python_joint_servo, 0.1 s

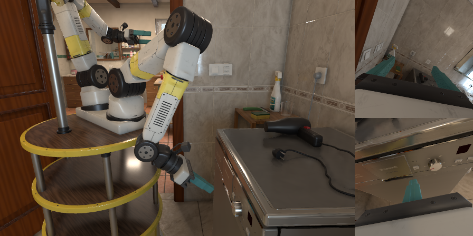R joints 92 51 -21 137 116 74 -3, 116 -558 762, 60 -47 -64, -64 -76 -4, 0. L joints 17 -19 -13 138 81 74 75, 439 114 1299, 61 -79 -7, -73 -60 32, 110. Camera -410 -929 1193, 69 67 -28, 70 -72 -1
right.servo_j([1.609, 0.899, -0.374, 2.388, 2.018, 1.290, -0.060])
right.gripper.move(0.000)
left.servo_j([0.293, -0.329, -0.218, 2.405, 1.420, 1.289, 1.313])
left.gripper.move(0.110)

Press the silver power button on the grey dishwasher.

right.servo_j([1.597, 0.905, -0.364, 2.371, 2.035, 1.280, -0.049])
